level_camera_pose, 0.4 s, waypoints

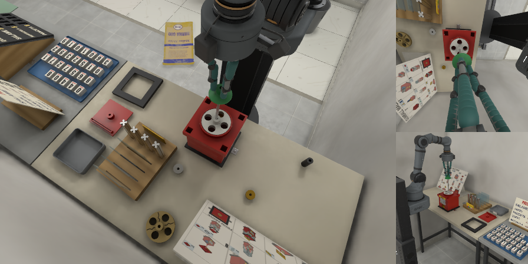R 52 418 306, 0 100 0, -26 0 97, 21. Base. Camera 754, -1 91 41, 100 1 0
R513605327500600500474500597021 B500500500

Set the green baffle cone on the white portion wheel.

R513609327500600500474500597000
